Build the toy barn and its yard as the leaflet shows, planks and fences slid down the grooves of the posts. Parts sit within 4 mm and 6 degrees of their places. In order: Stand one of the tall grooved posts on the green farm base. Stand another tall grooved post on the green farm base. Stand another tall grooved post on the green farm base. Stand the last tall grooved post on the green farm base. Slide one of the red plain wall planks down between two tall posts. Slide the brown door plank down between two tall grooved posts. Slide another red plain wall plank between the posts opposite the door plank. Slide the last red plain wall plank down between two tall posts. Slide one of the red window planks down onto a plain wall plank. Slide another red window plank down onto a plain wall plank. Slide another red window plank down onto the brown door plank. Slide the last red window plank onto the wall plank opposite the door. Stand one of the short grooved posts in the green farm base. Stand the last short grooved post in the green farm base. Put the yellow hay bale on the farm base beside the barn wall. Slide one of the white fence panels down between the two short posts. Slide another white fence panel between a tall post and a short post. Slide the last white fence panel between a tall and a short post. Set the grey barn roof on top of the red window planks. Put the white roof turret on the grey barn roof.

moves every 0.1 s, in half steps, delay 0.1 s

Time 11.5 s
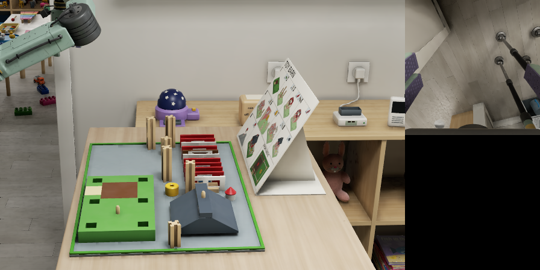C522 R388653802500600500471500404120e416611718

hold
B503498502
B512491508
B525483515
B536476522
B545471527
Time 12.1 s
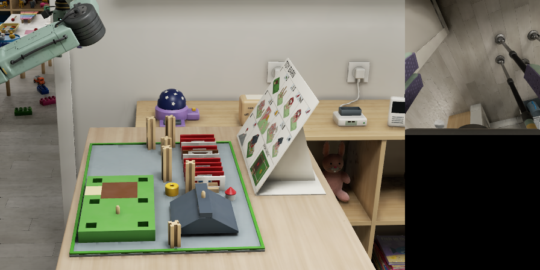C522 R391653798500600500474500404120e420611716

B549468530
B550467531
B547469529
B542472526
B532479520
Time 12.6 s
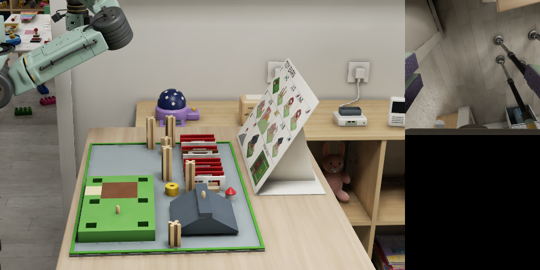C522 R403653787500600500484500401120e440611709

B521486513
hold
hold
hold
hold
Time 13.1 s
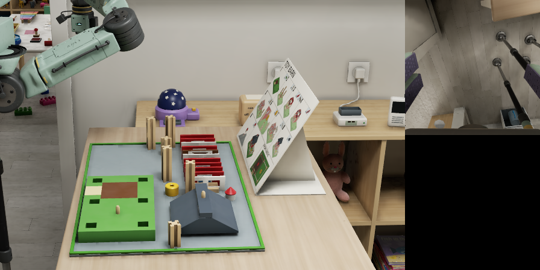C522 R406653784500600500488500401120e448611706

hold
hold
hold
R518502487500496500460
R537506469500492500460
R560510453500486500460
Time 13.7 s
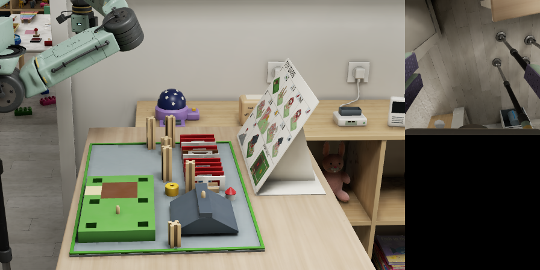C522 R407653783500600500489500401119e449611705

R574512441500482500460
R583514436500482500460
R586514434500482500460e515526415
R584514435500482500460e502502406
R580512435499482498460e496500415
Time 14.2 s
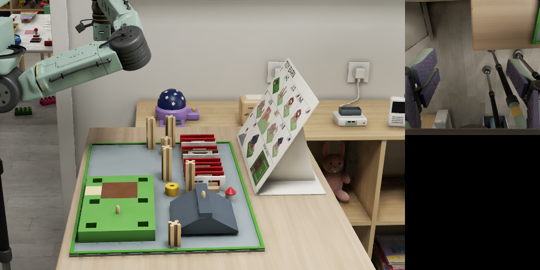C522 R427656768500600501504501400080e455619685

R582512434499482498467e497514419
R583514436498482501500e489502422
R584514438499480498500e486500429
R583512436499480498500e481496429
R581512437499482498500e479494437
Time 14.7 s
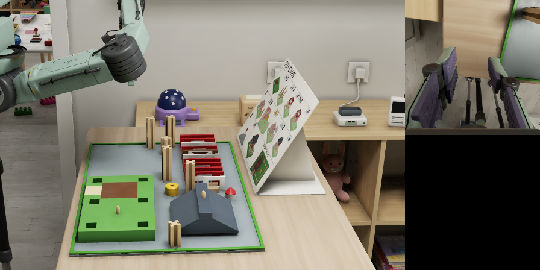C522 R449660750500600500521500402038e453621662

R584512435499482498500e484508444
R582514434500480500500e489522453
R581518437500482500500e484508456
R571532444499484498500e483498461
R560546453499486498500e490514469
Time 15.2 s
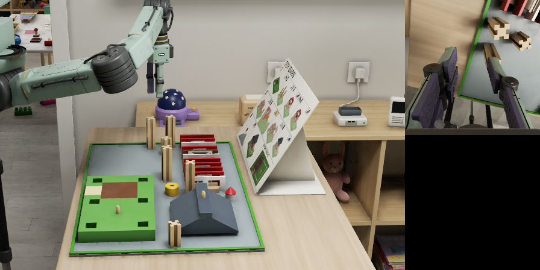C522 R471664733499600500538501407038e448623648

R533550474e498524482
R514546491e501522490
R500526500499498498500
hold
hold
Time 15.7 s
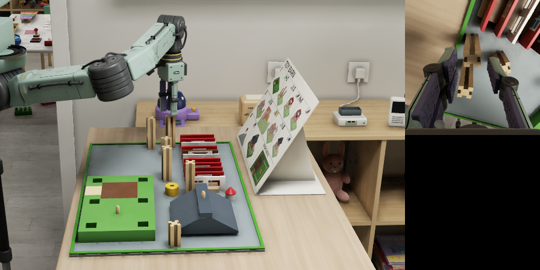C522 R480675726500600500544500410038e447627643

hold
hold
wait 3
R501514502
R501528502
R500540500
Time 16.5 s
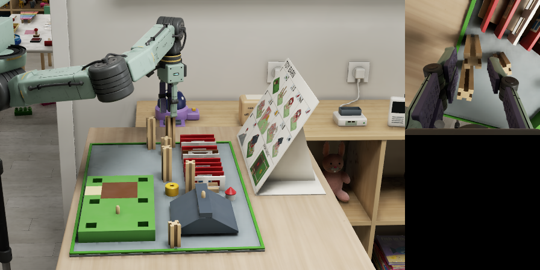C522 R480677727500600500544500410038e447627643

R499542498
R500538500
R500528500
R498516501e500500500
hold
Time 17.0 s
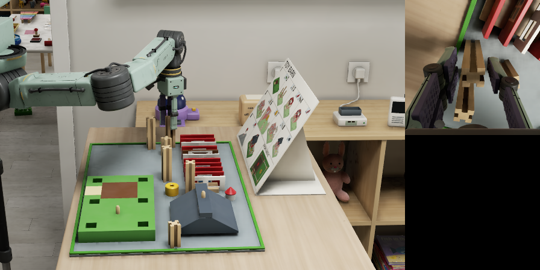C522 R479686726500600500544500410038e448633642

hold
hold
R502500499500500500462
hold
hold
hold
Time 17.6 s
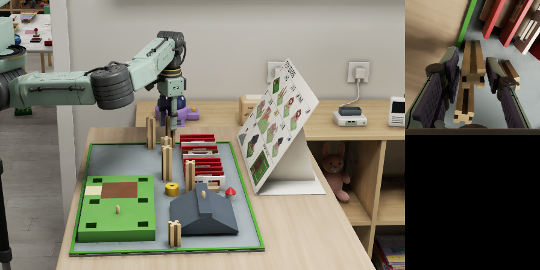C522 R479686726500600500544500410030e448632642

hold
hold
R500496500
R500478500
R499454498
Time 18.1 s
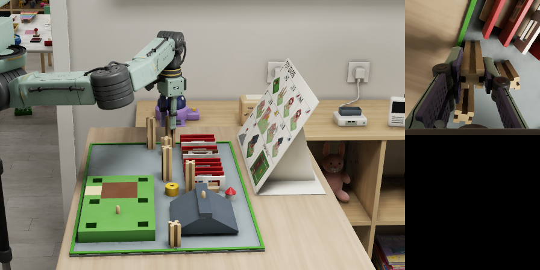C522 R480686726500600500544500410023e448632642

R497430492500502500500
R496416479500504500500e484460489
R491424449500508500500e469464463
R485446420500512500500e455474441
R480470401500514500500e445490424
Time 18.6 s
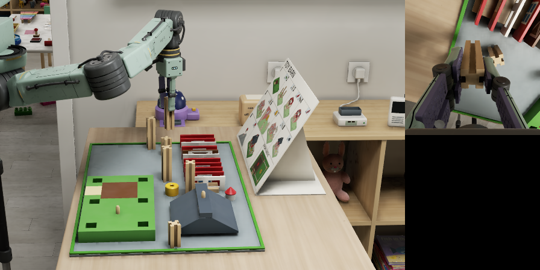C522 R478669721500600500542500409023e444624639

R479490395499514503500e441506421
R479500392499516503500e435508423
R479502392498516501500e418482426
R478500393498514501500e412478432
R478498391498516501500e416496437
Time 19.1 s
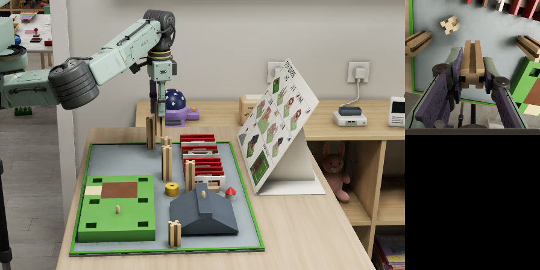C522 R473665693500600500528500404023e426622618

R481500394500516500500e420510444
R479502392500516500500e418516448
R478502393498514501500e412496458
R480506397498514501500e414486469
R485530424498512501500e436500477
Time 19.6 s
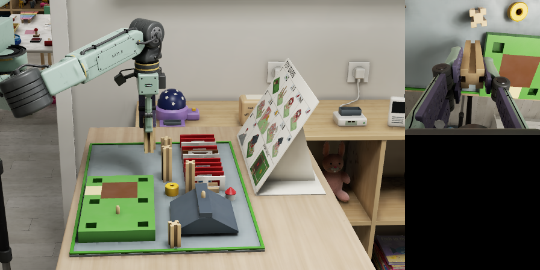C522 R467665664500600501514500401023e402623603

R491556449500508500500e459522481
R496558479
R498544494
R500524500
hold
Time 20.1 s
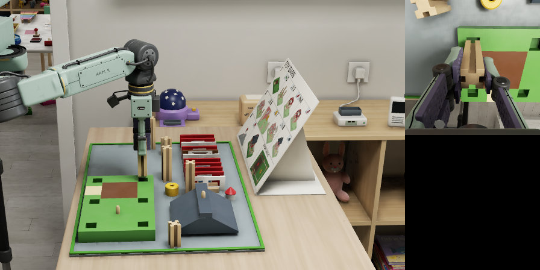C522 R465676652500600500509500400023e392627598

hold
hold
R500506500
R502512499
R502518499
R500520500
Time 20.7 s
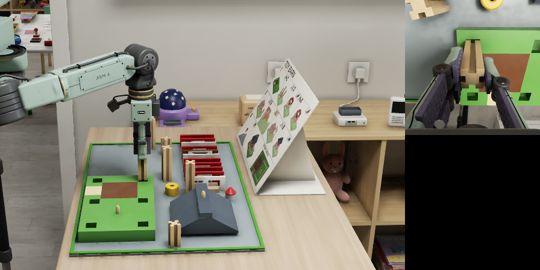C522 R465678652500600500509500400023e393628598

R500520500
R500518500
R500512500
hold
hold
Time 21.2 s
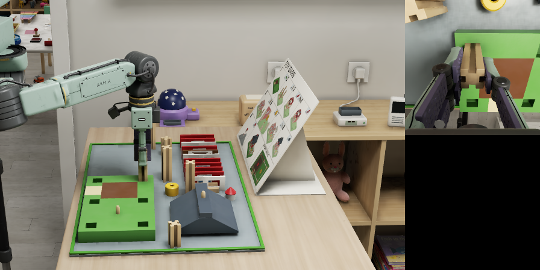C522 R465683652500600500509500400023e393631597

R500504500500500500515
hold
hold
hold
hold
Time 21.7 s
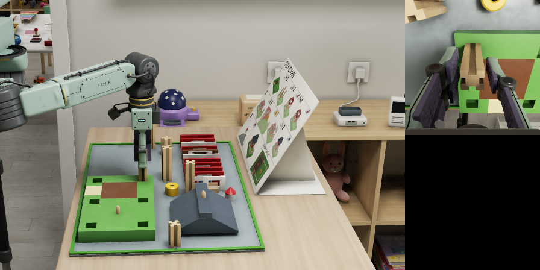C522 R465683652500600500508500400038e393631597

hold
R500488500
R500466500e502478506
R500446500e500468507
R500434500e501464509
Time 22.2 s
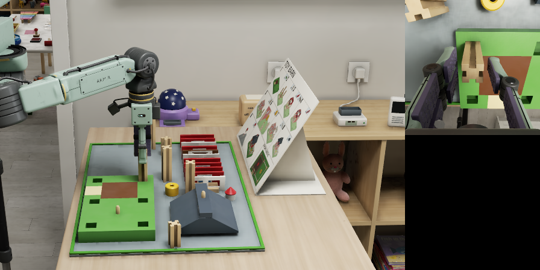C522 R465679652500600500509500400038e393629598

R514442515500494500500
R539462539500486500500
R562486560498478501500
R567508569498474501500
R555524557500478500500e571506533
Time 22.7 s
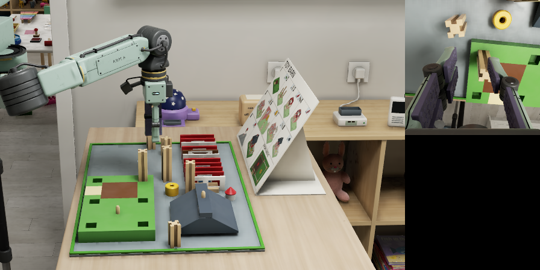C522 R474668661500600500520500402038e403623603

R531538530502488499500e533512515
R508534509e507514500
R500516500e497510495
R499504498
hold
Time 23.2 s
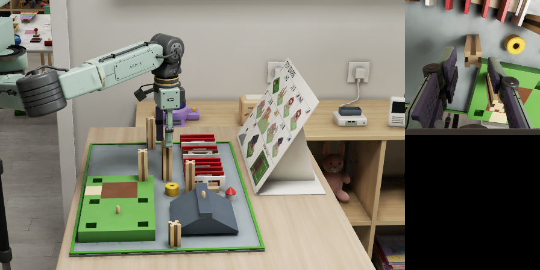C522 R480675667500600500528500404038e413625607

hold
hold
R500514500
R502528499
R502538499
R500542500
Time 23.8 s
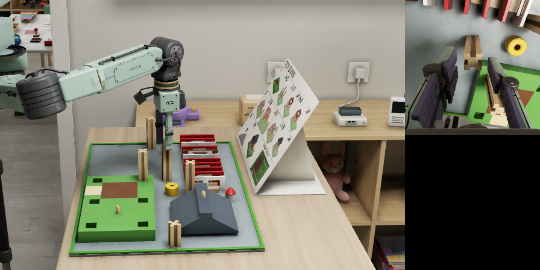C522 R480678667500600500528500404038e413627607

R498538501
R500530500
R500516500
hold
hold
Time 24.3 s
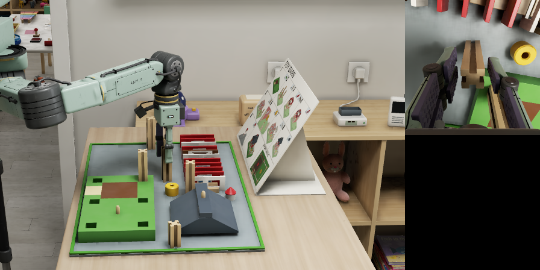C522 R480686667500600500528500404038e413632606

R500500500500500500462
hold
hold
hold
hold
hold
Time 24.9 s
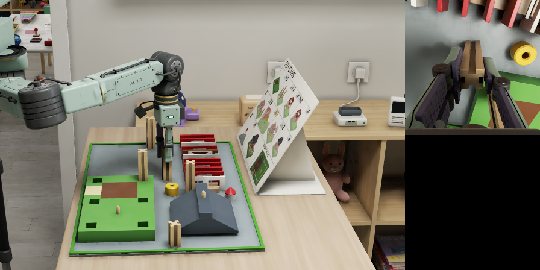C522 R480686667500600500528500404024e413632606

R500496500
R500476500e500482504
R500454500e500470507
R499438498e498466508
R499428498
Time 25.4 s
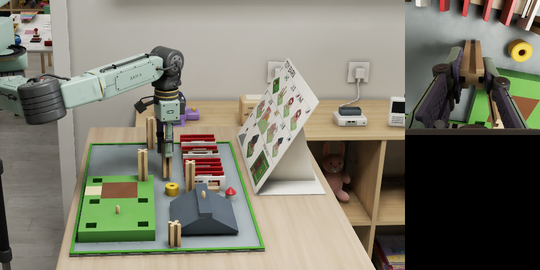C522 R480681667500600500528500404023e413629606

R492414495
R480406494500502500500e483452506
R453416482498506501500
R428436472498510501500
R407464462500512500500
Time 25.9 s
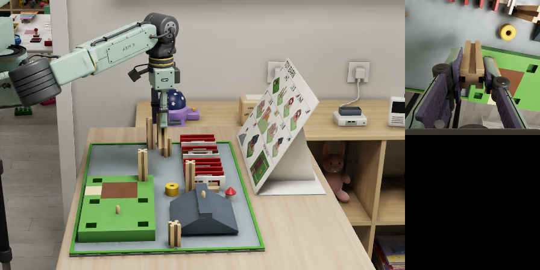C522 R475659665500600500526500403023e408618607

R397492461501514502500e401504463
R393508458501514502500e393512466
R397516461501514502500e392518471
R403534462499512503500e381502483
R413556467499510503500e387510489
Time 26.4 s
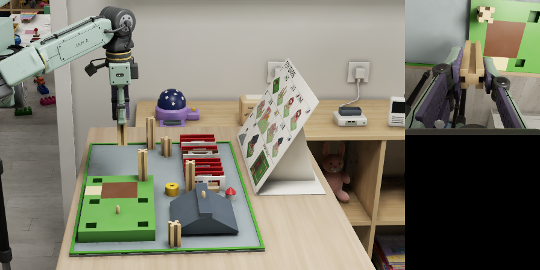C522 R448656654501600500514500401023e381619598

R441576478501508502500e423532490
R471584488e460542490
R490572495
R496548500
R498524501
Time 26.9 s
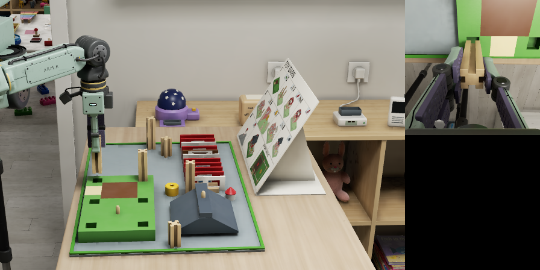C522 R435674649500600500508500400023e363626595

R500508500
hold
hold
R500506500
R500512500
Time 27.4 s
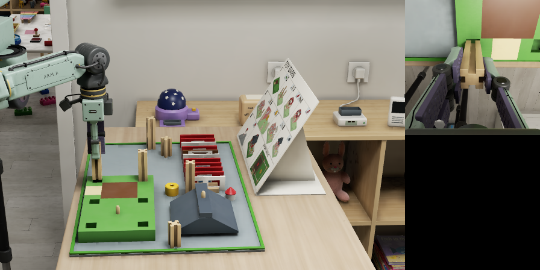C522 R435677649500600500509500400023e363628595

R502516499
R500518500
R500522500
R500520500
R500512500
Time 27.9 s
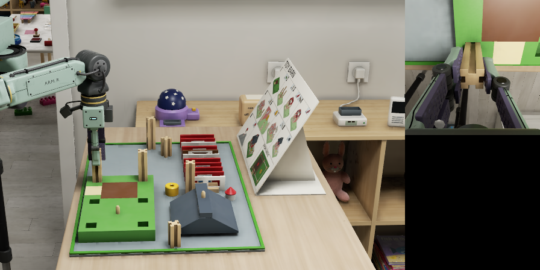C522 R435682649500600500509500400023e363630595

hold
hold
R500504500500500500515
hold
hold
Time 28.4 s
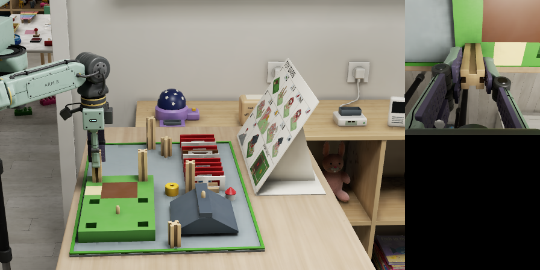C522 R435683649500600500509500400027e363631594

hold
hold
hold
R500488500
R500466500
R500444500e503470508
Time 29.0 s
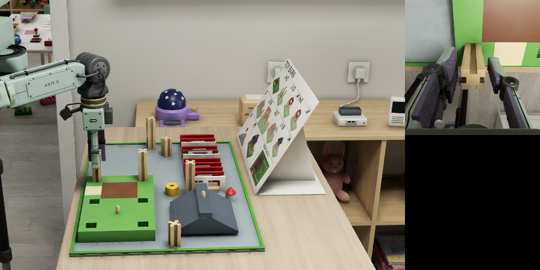C522 R435682649500600500509500400038e363631594

R500432500e501462509
R508430516e519456512
R519438545500498500500e551454513
R530456573501494502500e577448518
R538480594501492502500
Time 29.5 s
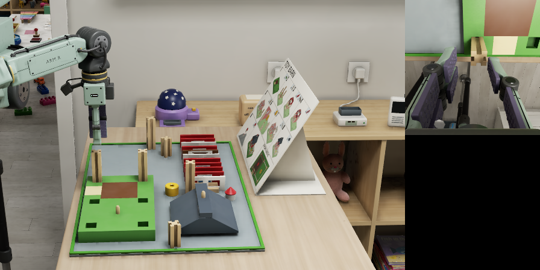C522 R437666653501600500509500400038e368621597

R542500601500494500500
R544504607500492500500e632490533
R543504605500492500500e629498539
R543504605502492499500e627506548
R542502601502494499500e618510556
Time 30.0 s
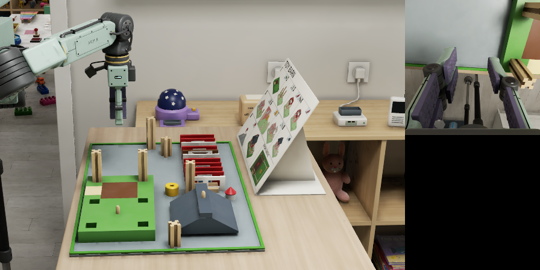C522 R448664680500600499516499401038e399613605

R542504604502492499500
R542504604502492499500
R543502605502492499500e601514581
R542512601502492499500e593526581
R539532591502494499500e574520576
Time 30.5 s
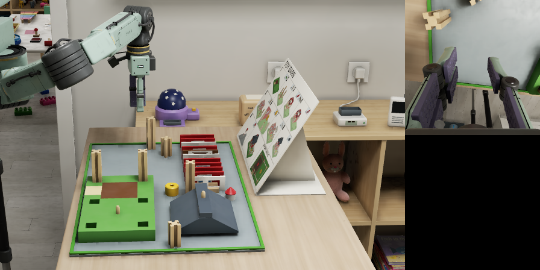C522 R459664708500600500523500403038e428614624

R527544566e548514557
R514548534501498497500
R504538507
R501520497
hold
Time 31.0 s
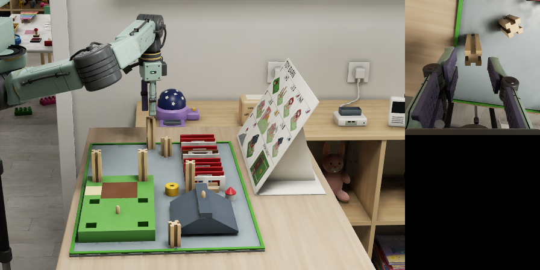C522 R465674723500600499527500404038e440619636

hold
hold
R500502500
hold
R500502500
R502502499
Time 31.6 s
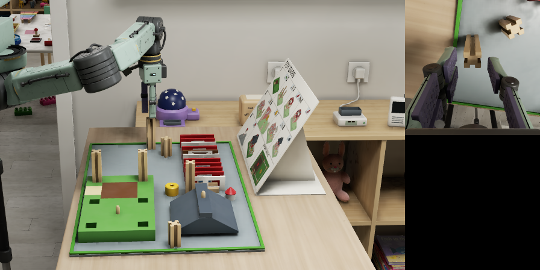C522 R465675722500600500526500404038e440619636

hold
R500500500
hold
R500502500
R498514501
R498526501
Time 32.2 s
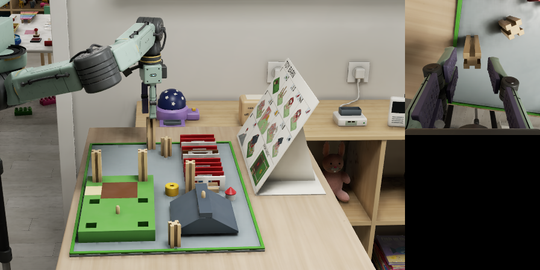C522 R465676722500600500526500404038e440619635

R498536501
R498542501
R500538500e503512498
R499528498
R499514498
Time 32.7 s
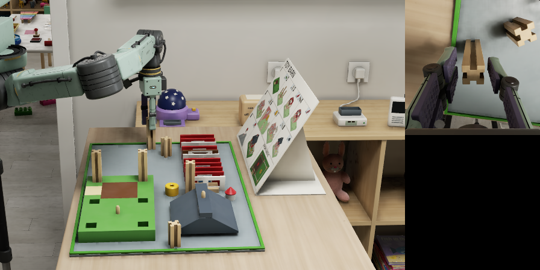C522 R465685723500600500526500404038e442623635

hold
hold
R500500500
hold
hold
hold
R500498500
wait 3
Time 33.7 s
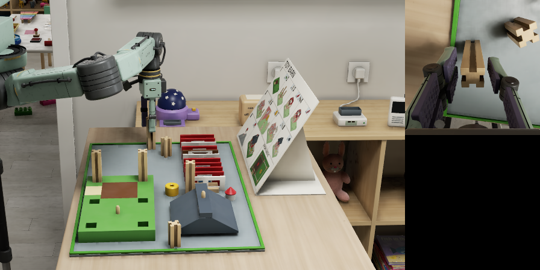C522 R465686722500600500526500404038e442624635

R500500500500500500462
hold
hold
hold
hold
hold
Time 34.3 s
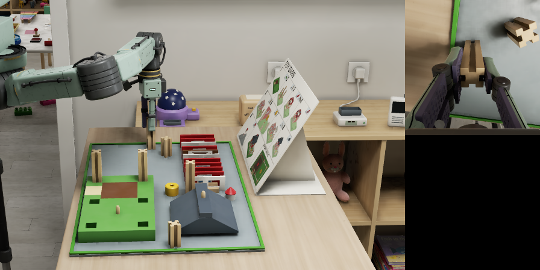C522 R465686722500600500526500404024e442624635

hold
hold
R500488500
R500466500
R500440496
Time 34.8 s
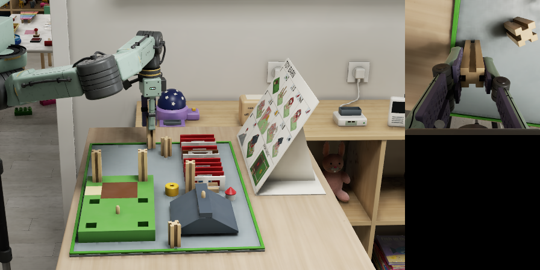C522 R465684722500600500526500404023e442624635

R496418486e482462497
R491414463499502503500e466460476
R483428435499504503500
R477448411500504500500
R473470397500506500500
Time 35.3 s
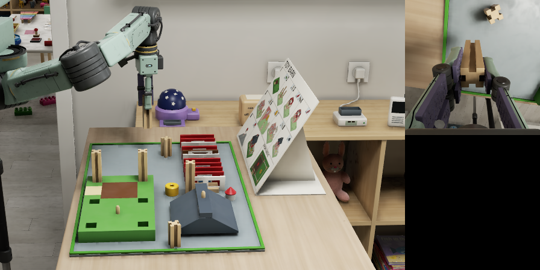C522 R462665712500600500525500403023e434616629

R472484392498506501500e420510422
R471488390498506501500e415516426
R470488389498506501500e411520431
R472488392498506501500e408518440
R471488390498506501500e391496451
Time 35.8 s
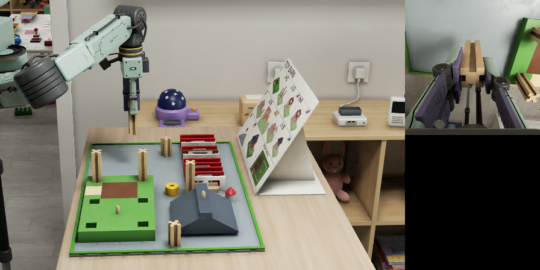C522 R454660684501600501520500402023e412620609

R470488389498506501500e383490458
R471486393498506501500e384482469
R471488390e391494477
R472488392498504501500e396496485
R471488390500506500500e397494494
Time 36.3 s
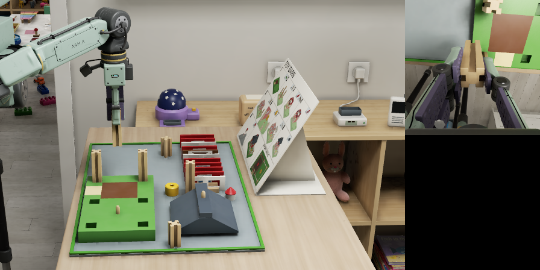C522 R447656654500600500515500401023e382619598

R472490392500508500500e409498498
R473496394498506501500e416492506
R474518398498504501500e423502506
R477546411498504501500e436524500
R483572435497504499500e450516503
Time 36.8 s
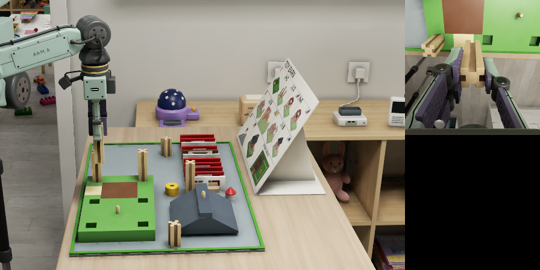C522 R439657626500600501510501400023e358618598

R491584463e466512502
R496578486e482520497
R501560497500500500500e494524494
R500538500
hold
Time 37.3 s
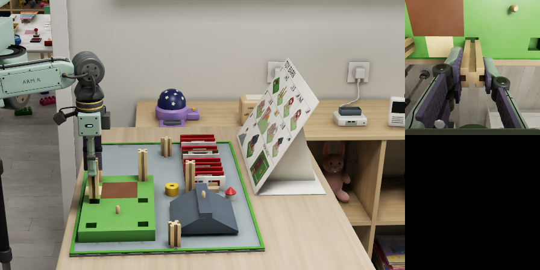C522 R437676619500600500508500400023e350624598

hold
R501500502
hold
R500504500
R500508500
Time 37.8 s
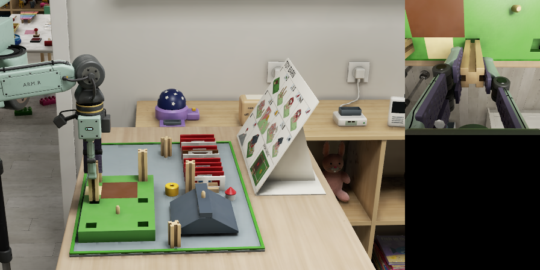C522 R437677619500600500508500400023e350625598

R503514501
R503518501
R501522502
R500522500
R500516500
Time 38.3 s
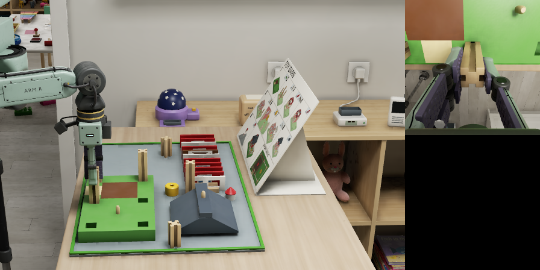C522 R437682619500600500508500400023e350627597

hold
hold
R500506500502500499515
hold
R500502500500500500500
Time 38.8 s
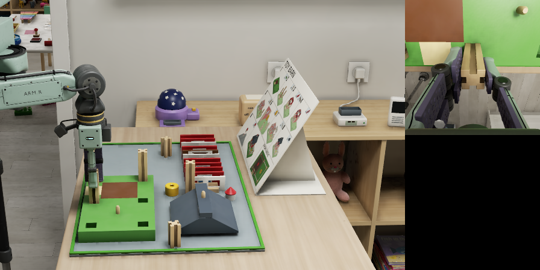C522 R437683619500600500508500400028e350629597

hold
hold
hold
R500488500
R500468500
R500448500e500470507
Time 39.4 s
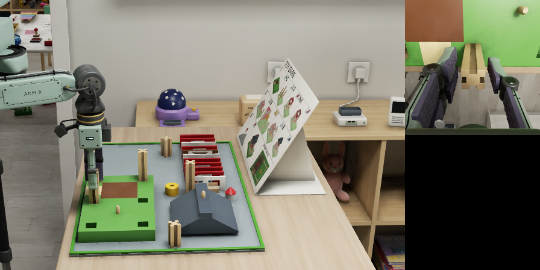C522 R438682619500600500508500400038e350628597

R500434500e501464509
R513432506e519462507
R538436516e547462503
R568454526500502500500e577464501
R588482534e597474500
